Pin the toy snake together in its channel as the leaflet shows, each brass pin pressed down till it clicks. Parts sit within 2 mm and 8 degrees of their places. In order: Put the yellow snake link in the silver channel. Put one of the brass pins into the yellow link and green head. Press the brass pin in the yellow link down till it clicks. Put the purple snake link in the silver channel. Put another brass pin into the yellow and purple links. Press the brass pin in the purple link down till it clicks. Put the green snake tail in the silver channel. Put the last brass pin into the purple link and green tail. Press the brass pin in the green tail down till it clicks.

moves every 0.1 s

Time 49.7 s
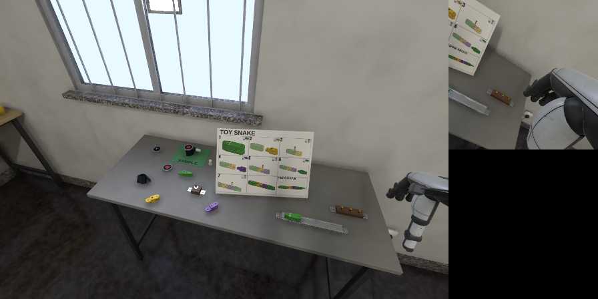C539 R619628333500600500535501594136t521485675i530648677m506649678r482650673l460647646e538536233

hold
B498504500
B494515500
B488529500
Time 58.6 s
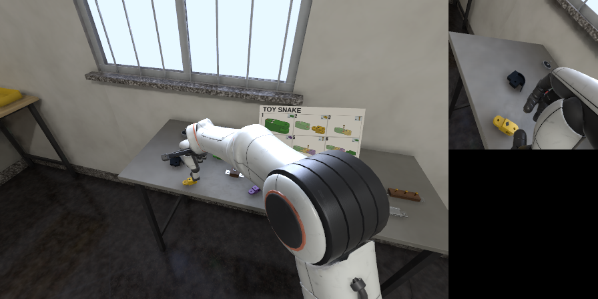C539 R468654400500600500462500593020t524538655i524596656m509562606r486557594l469556585e527550285

R501498499
hold
hold
R499503499
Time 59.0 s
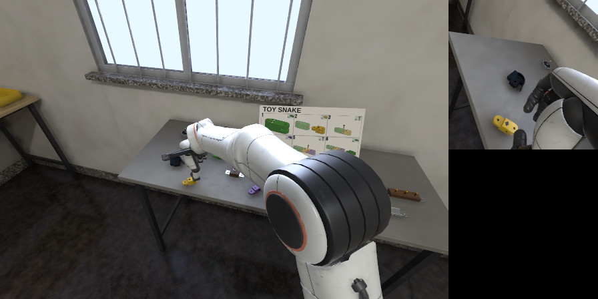C539 R468654400500600500462500593020t524538655i524596656m509562606r486557594l469556585e527550285

R498508500
R496514501500501500500
R495519501
R495522501501501500500
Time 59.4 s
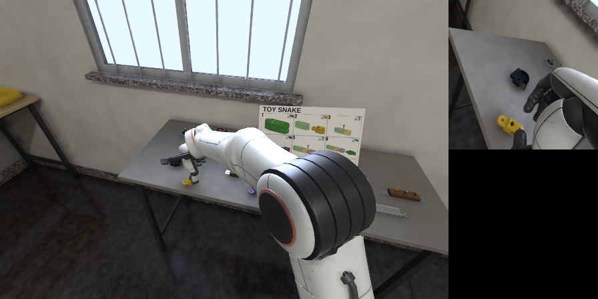C539 R466660401500600499463501593020t524538655i524596656m509562606r486557594l469556585e525552288

R496522501
R497519500
R500514500
R501507499
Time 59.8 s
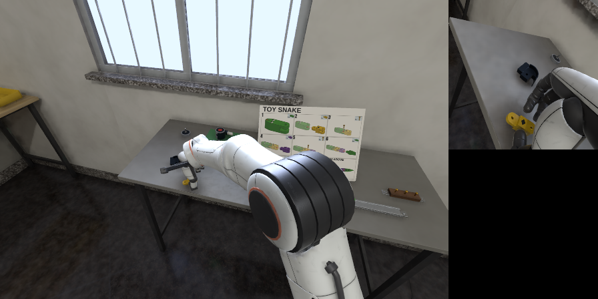C539 R465669401500600500464500593020t524538655i524596656m509562606r486557594l469556585e523555291

R501502499
hold
Rt500501500
Rt501505500i501495500
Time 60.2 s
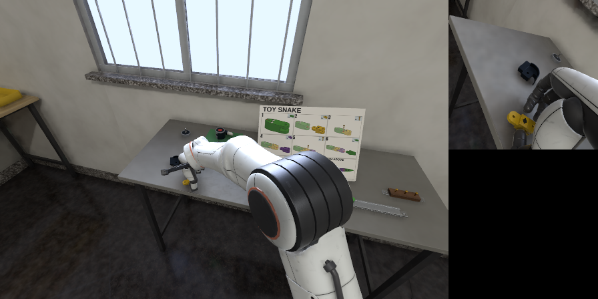C539 R465670401500600500464500593019t524538655i524596656m509562606r486557594l469556585e523555291

hold
Ri500495500
Ri500495500
Rt500501500i500495500
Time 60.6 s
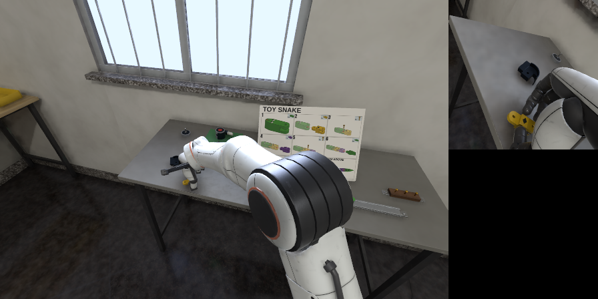C539 R465670401500600500464500593011t525543655i525589657m509562606r486557594l469556585e523555291

Rt500502500i501495500
Rt500503500i501495500
Rt500504500i501495500
Rt500504500i500495500
Rt500501499i500498499m500500499r500500499
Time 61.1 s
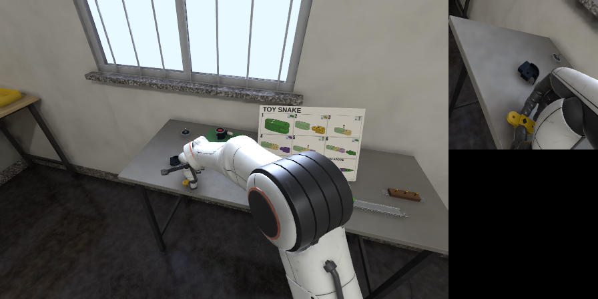C539 R465669401500600500464500593006t525545655i526584657m509562606r486557594l469556585e523555291

Rt500503498i500496497m500500496r500501496l501500497
Rt500506497i501493496m500499495r500500496l501501496
Rt501507497i501494497m500500495r500500496
Rt501508497i501493497m500500495r500500496l501501496
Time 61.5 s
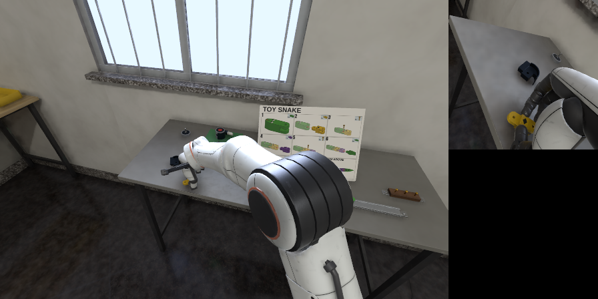C539 R465670401500600500464500593005t524546654i525583656m509561600r486557590l470557581e523555291

Rm500500496r500500496
Rm500500496r500501496l501501497
Rm500500496r500501496l500501497
R501493499m500500496r500501496l500501497
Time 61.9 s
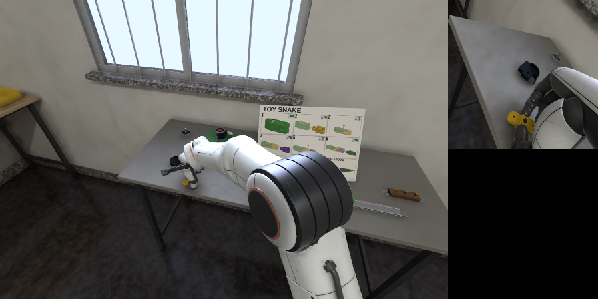C539 R465670401500600500464500593005t524546654i525583656m509562595r486558584l470558577e523555291

R501485499m500500496r499501496l500501497
R504474499500501500500
R509464498499503500500m500502498r499502498l500501498
R519460496499505500500
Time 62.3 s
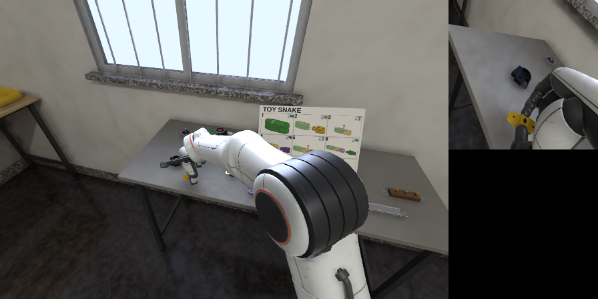C539 R467660401500600500466500594005t524546654i525583656m509562591r486559581l469559573e525552287

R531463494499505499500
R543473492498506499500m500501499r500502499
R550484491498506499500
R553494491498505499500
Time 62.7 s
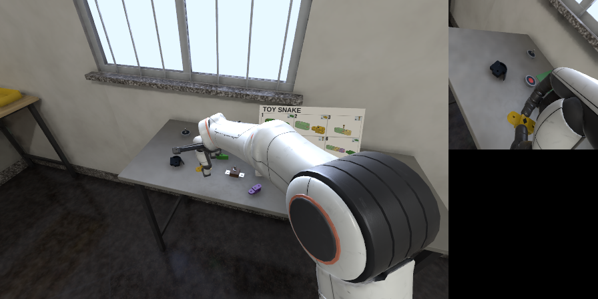C539 R483648398500600499474501597006t524546654i525583656m509564589r486561580l469560573e533545279

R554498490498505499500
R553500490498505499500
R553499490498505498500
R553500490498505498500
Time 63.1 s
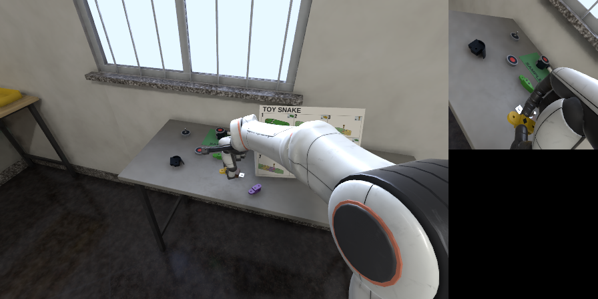C539 R506647395501600497482503598006t524546654i525583656m509564589r486561580l469560572e540541272

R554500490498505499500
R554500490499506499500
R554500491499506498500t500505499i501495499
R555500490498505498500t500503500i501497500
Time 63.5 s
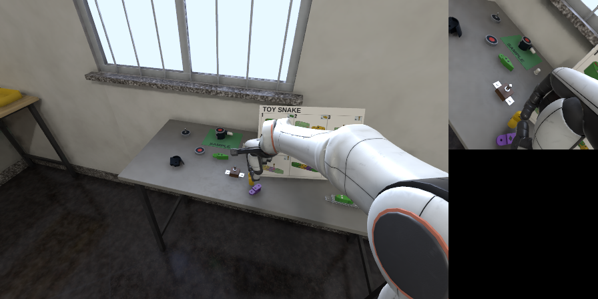C539 R529647391501600495490505599000t525553652i527576654m509564589r486561580l469560572e545539267

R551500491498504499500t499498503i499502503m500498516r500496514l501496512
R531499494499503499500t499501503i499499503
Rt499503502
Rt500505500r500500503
